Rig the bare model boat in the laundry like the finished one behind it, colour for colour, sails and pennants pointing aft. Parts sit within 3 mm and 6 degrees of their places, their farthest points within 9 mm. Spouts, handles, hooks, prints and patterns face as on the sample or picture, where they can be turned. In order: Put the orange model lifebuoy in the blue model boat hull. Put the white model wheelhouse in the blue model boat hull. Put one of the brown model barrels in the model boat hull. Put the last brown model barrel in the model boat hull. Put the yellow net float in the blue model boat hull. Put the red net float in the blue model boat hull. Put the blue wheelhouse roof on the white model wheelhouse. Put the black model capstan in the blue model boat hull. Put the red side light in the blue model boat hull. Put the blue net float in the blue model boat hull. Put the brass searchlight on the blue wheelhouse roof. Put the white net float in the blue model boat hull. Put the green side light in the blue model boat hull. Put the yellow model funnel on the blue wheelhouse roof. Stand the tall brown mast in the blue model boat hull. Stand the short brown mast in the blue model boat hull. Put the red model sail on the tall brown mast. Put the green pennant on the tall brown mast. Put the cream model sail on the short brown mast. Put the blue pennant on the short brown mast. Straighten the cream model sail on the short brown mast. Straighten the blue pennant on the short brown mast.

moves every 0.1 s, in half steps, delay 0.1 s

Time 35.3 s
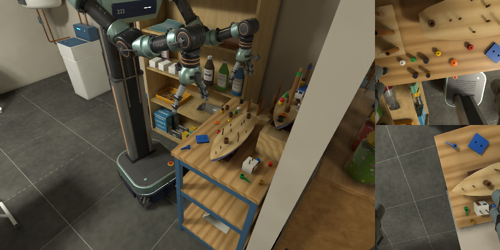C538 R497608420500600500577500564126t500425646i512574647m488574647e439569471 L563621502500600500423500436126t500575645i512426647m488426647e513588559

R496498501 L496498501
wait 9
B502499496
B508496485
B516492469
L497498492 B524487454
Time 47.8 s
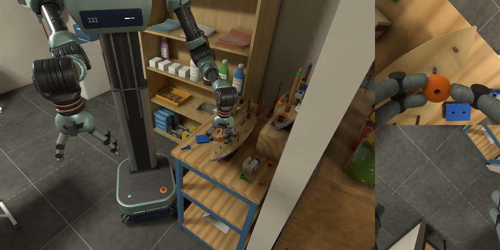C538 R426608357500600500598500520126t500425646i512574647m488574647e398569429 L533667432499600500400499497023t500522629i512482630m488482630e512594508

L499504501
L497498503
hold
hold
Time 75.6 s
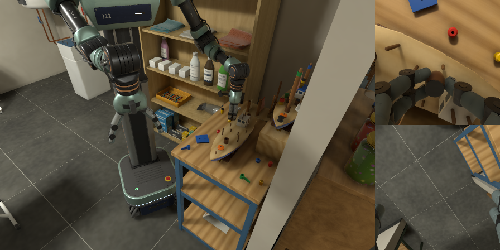C538 R455608378500600500593500537126t500425646i512574647m488574647e414569444 L551659469499600496526504596014t500515645i512484646m488485646e518591543

L493518470
L497512490500502500500
hold
hold
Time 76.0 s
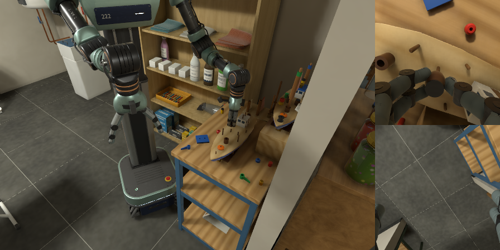C538 R455608378500600500593500537126t500425646i512574647m488574647e414569444 L550662461499600496531504595014t500515645i512484646m488485646e515593534

L497498502
L497500502
L497506502
L498514504
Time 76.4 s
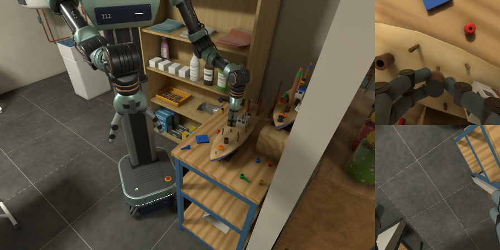C538 R455608378500600500593500537126t500425646i512574647m488574647e414569444 L550662461499600496531504595014t500515645i512484646m488485646e515593534

L498518504
L498518501
L498516501
L498516501
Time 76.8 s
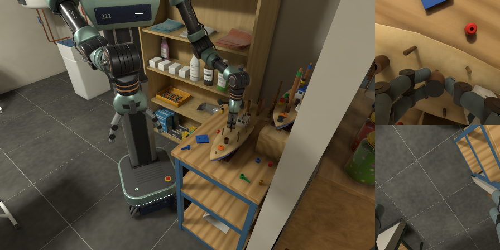C538 R455608378500600500593500537126t500425646i512574647m488574647e414569444 L550666462498600496531504595014t500515645i512484646m488485646e514594533

L498518501
L497518502
L497518502
L497518502
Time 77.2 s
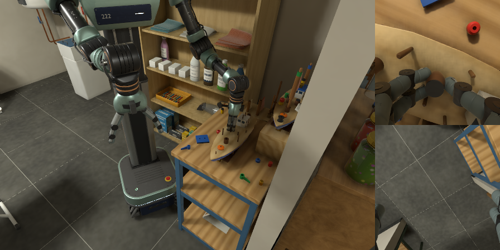C538 R455608378500600500593500537126t500425646i512574647m488574647e414569444 L551670462499600496531504595014t500515645i512484646m488485646e513594532

L497512502
hold
hold
hold
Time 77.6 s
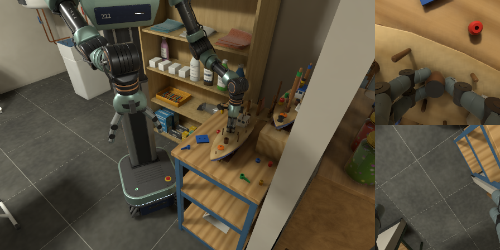C538 R455608378500600500593500537126t500425646i512574647m488574647e415569444 L551672462499600496531505595013t500515645i512485646m488485646e513594531

L498502501t500489496i500509497m500508497
Lt500496499i500503499m500503499
L498500501t500501500i500499500m500499500
Lt500502500i500498500m500498500
Lt500503500i500497500m500497500
L497496502t500504500i500496500m500496500
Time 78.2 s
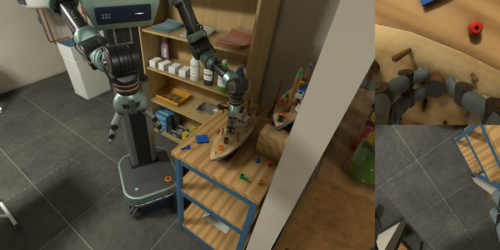C538 R455608378500600500593500537126t500425646i512574647m488574647e414569444 L551673462499600496531504595017t500517645i512483646m488484646e513594531

L497476502t500513500i500487500m500486500
L496458508i500489500m500488500
L493452533
L486460564i500497500
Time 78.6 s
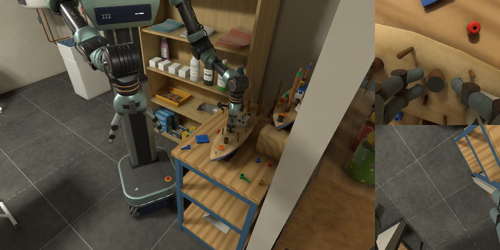C538 R455608378500600500593500537126t500425646i512574647m488574647e414569444 L551669462499600496531504595037t500528645i512473646m488473646e513594533

L481480590
L480502606
L488516612m500500501
L500520613
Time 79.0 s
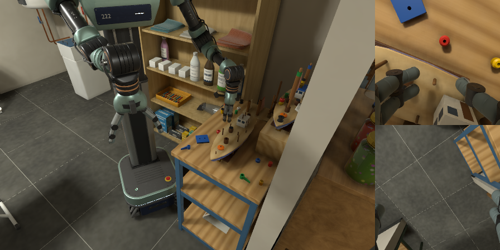C538 R455608378500600500593500537126t500425646i512574647m488574647e414569444 L547665479499600496531504595044t500531645i512470646m488470646e517590553

L517520605
L533520606
L545520599
L553526593
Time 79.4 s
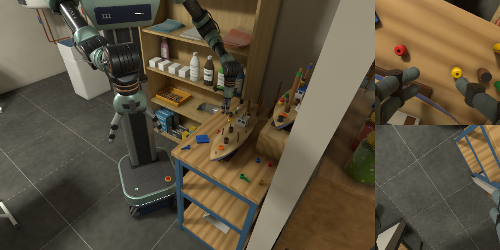C538 R455608378500600500593500537126t500425646i512574647m488574647e414569444 L551669502499600496531504595044t500531645i512470646m488470647e524578571

L548536576
L539546561
L521544537
L508538517
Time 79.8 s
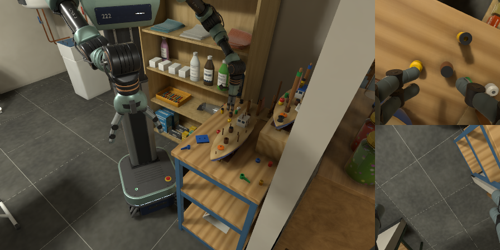C538 R455608378500600500593500537126t500425646i512574647m488574647e414569444 L561677518498600496531504595044t500531645i512470646m488470647e528571575

L498520504
L498506501
hold
hold
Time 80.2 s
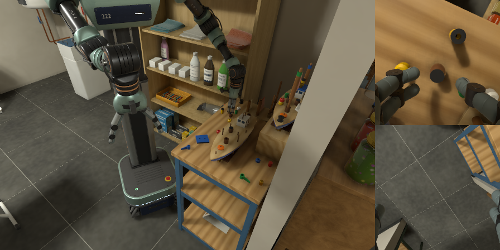C538 R455608378500600500593500537126t500425646i512574647m488574647e414569444 L562682520498600496531505595044t500531645i512470646m488470647e525575573

L498510501t500497501i500503501m500505500
L498520501502500499500t500496501i500504501m500506500
L497524500t500495500
L497524500t500494500i500505500m500506500
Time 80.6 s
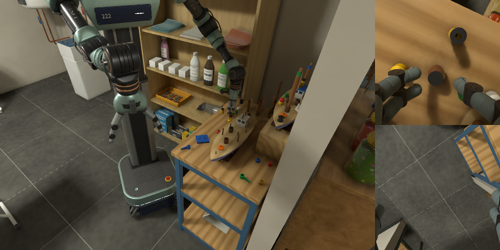C538 R455608378500600500593500537126t500425646i512574647m488574647e414569444 L563685520499600496531504595039t500529646i512472647m488473647e524577572

L498524501t500494500i500506500m500506500
L498520501t500495500i500506500m500506500
L498510501t500494500i500506500m500506500
Lt500494500i500506500m500506500
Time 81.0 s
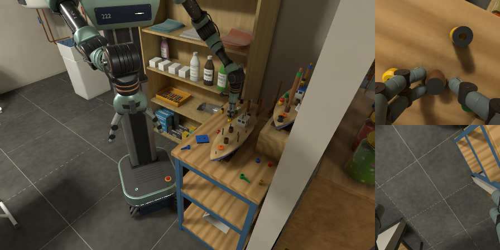C538 R455608378500600500593500537126t500425646i512574647m488574647e414569444 L563690520499600497531504595026t500522646i512478647m488480647e522581568

L497498502t500495500i500506500m500506500
Lt500494500i500506500m500506500
Lt500497499i500503499m500503499
L498496501t500490496i500507497m500507497
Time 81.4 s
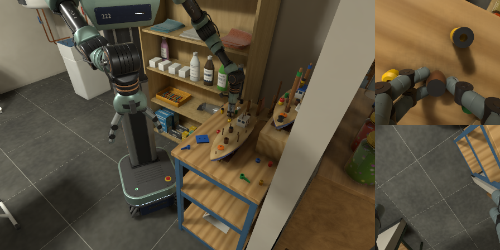C538 R455608378500600500593500537126t500425646i512574647m488574647e414569444 L563691520499600497531504595017t500518646i512483648m488485648e521582568

L497480500t500485493i500511495m500511495
L496458495t500483492i500513495m500512495
L489438483500506500500t500483493i500513495m500513495
L482426466500512500500
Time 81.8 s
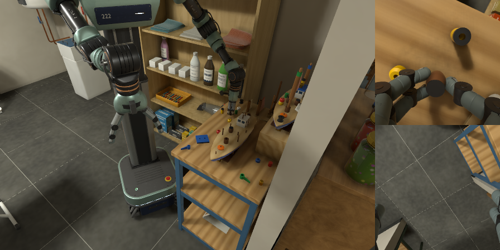C538 R455608378500600500593500537126t500425646i512574647m488574647e414569444 L562685519499600497531503595014t500516645i512484647m488486647e523579570

L470428445500518500500
L463434425500524500500
L461450412500528500500
L462458403500530500500
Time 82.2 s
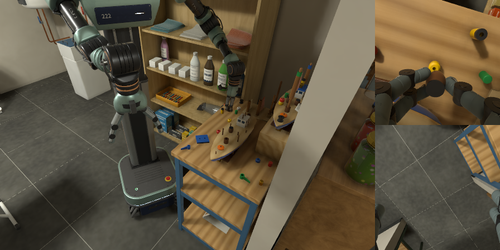C538 R455608378500600500593500537126t500425646i512574647m488574647e414569444 L556671507499600497545503589014t500516645i512484647m488486647e527575573

L471462402500530500500
L481460399500532500500
L494462396500532500500
L507464400500530500500
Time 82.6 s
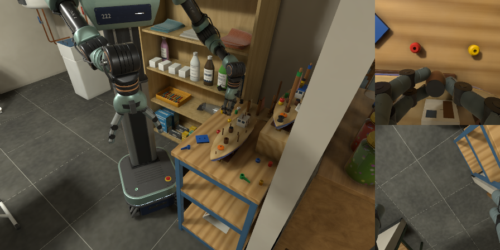C538 R455608378500600500593500537126t500425646i512574647m488574647e414569444 L551664485498600497564503577014t500516645i512484647m488486647e522585560

L517464397500532500500
L525472403500530500500
L525488411500526500500
L522506426500522500500
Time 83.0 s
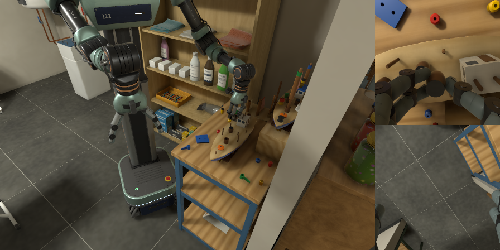C538 R455608378500600500593500537126t500425646i512574647m488574647e414569444 L555658466497600498578503563014t500516645i512484647m488486647e520591538

L512520453499516498500
L504526479499508498500
L499518498
hold
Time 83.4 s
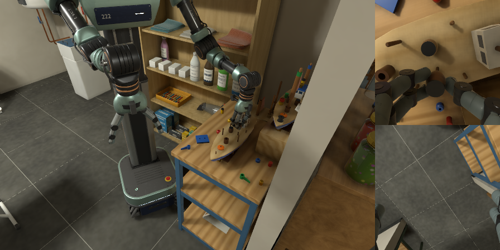C538 R455608378500600500593500537126t500425646i512574647m488574647e415569444 L558662455497600499585504553014t500516645i512484647m488486647e519590524

hold
hold
L499504498
L499512498
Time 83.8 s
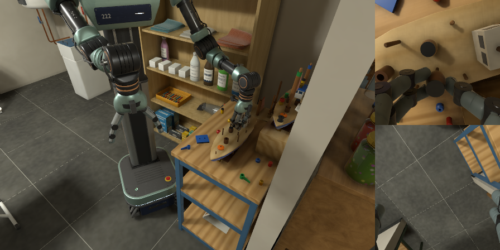C538 R455608378500600500593500537126t500425646i512574647m488574647e415569444 L558663455497600498585503553014t500516645i512484647m488486647e519591523

L499516498
L498516501
L498514501
L498514501
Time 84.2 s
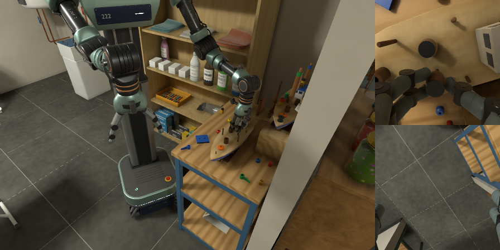C538 R455608378500600500593500537126t500425646i512574647m488574647e414569444 L559667455497600498585503553014t500516645i512484647m488486647e518591522

L497516500
L496520501
L497520500
L498518501
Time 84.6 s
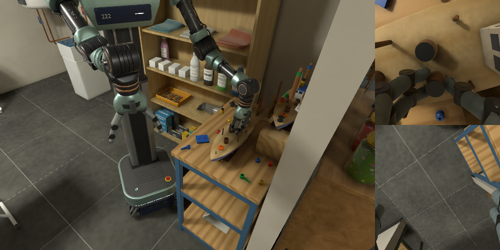C538 R455608378500600500593500537126t500425646i512574647m488574647e414569444 L559670455497600498585504553014t500516645i512484647m488486647e517590520

L498510501
hold
hold
hold
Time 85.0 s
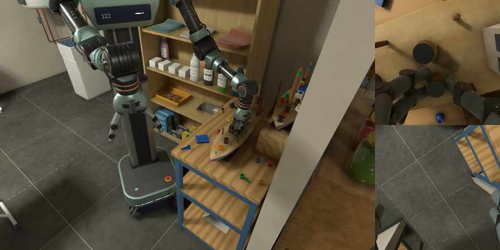C538 R455608378500600500593500537126t500425646i512574647m488574647e414569444 L559672455497600498585503553014t500516645i512484646m488486647e517590519

L497502502t500488495i500510496m500510496
L497500502t500496499i500503499m500503499
Lt500501500i500499500m500499500
L498498501t500502500i500498500m500498500
Lt500503500i500497500m500497500
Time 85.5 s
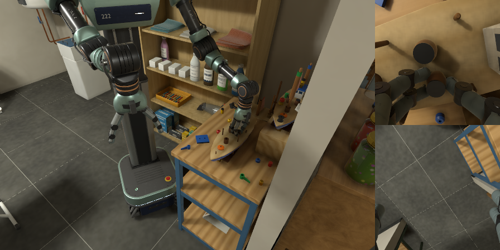C538 R455608378500600500593500537126t500425646i512574647m488574647e414569444 L559672455497600498585503553015t500517645i512484646m488486647e517590519

L497494502t500504500i500496500m500496500
L497476502t500512500i500487500m500487500
L496456505t500510500i500490500
L492434519499498498500
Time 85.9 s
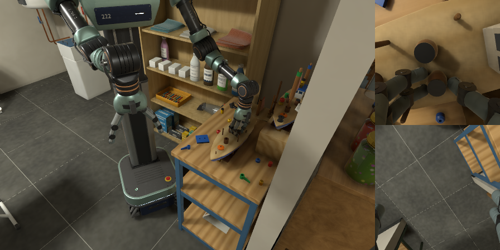C538 R455608378500600500593500537126t500425646i512574647m488574647e414569444 L559671455497600498585504553027t500523646i512478647m488480647e517591520

L482426536497494500500i500498500
L467452565497488500500
L456488591499482498500
L458518607499480498500
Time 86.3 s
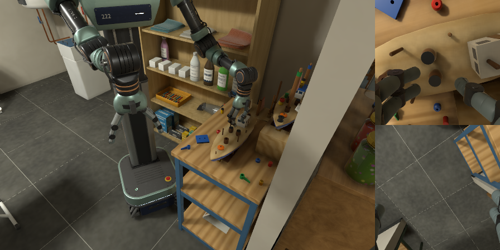C538 R455608378500600500593500537126t500425646i512574647m488574647e415569444 L556659462498600496582503557041t500530646i512471647m488471647e519591534

L471528610497478500500
L494534608497480500500
L512536609499480498500
L528540599497480500500
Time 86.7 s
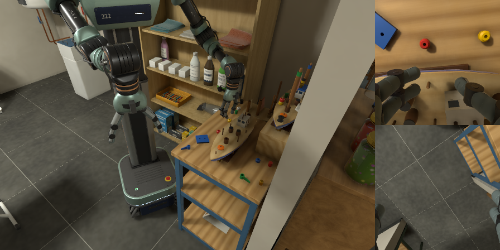C538 R455608378500600500593500537126t500425646i512574647m488574647e414569444 L550664484500600495573503568042t500530646i512471647m488471647e520587559

L536548591497482500500
L532560571499486498500
L522568551499490498500
L511560527
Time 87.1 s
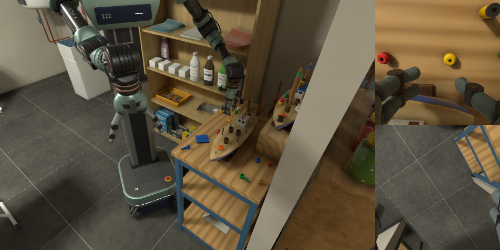C538 R455608378500600500593500537126t500425646i512574647m488574647e414569444 L556673501501600494564504576042t500530646i512471647m488471647e523579569

L503542510
L497520502
hold
L498498501
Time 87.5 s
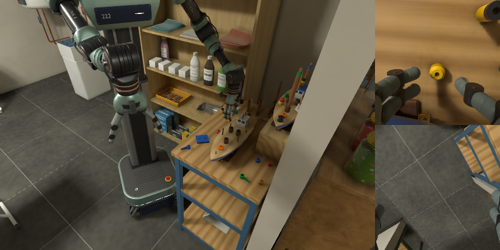C538 R455608378500600500593500537126t500425646i512574647m488574647e414569444 L559685506502600493562504578042t500530646i512471647m488471647e520583566

hold
L498500501t500496500i500504500m500504500
L497506502t500495500i500505500m500505500
L497514502t500495500i500505500m500505500
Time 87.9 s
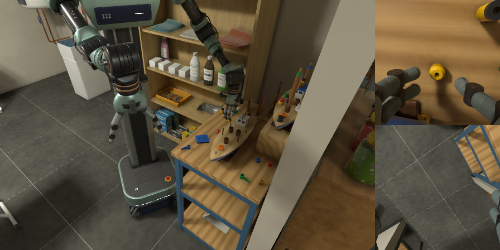C538 R455608378500600500593500537126t500425646i512574647m488574647e414569444 L559685507502600493562504578041t500529646i512472647m488472647e520584566

L497518502500498500500t500495500i500505500m500505500
L497518502t500495500i500505500m500505500
L497518502t500495500i500505500m500505500
L498516501t500495500i500505500m500505500
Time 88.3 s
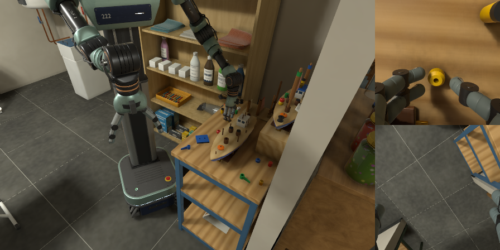C538 R455608378500600500593500537126t500425646i512574647m488574647e414569444 L558689507502600493561504579028t500523646i512478647m488478647e518586564

L498510501t500495500i500505500m500505500
Lt500495500i500505500m500505500
Lt500495500i500505500m500505500
Lt500499500i500501500m500502500
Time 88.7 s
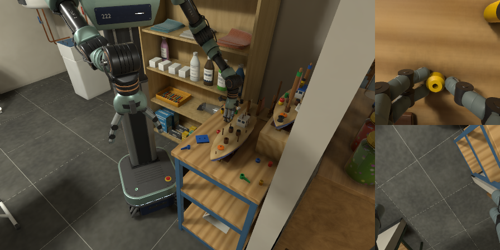C538 R455608378500600500593500537126t500425646i512574647m488574647e414569444 L559692507502600493561504579017t500517646i512483647m488483647e517587562

Lt500496498i500503499m500503499
L498496501t500492496i500506497m500506497
L497480500t500488495i500509496m500508496
L496462498i500508497m500508497
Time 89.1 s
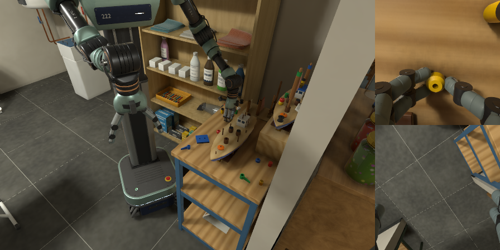C538 R455608378500600500593500537126t500425646i512574647m488574647e414569444 L559691507502600493561504579014t500516645i512484646m488485646e517587562

L492442486
L487428472500498500500
L478424449500494500500
L472432433500492500500
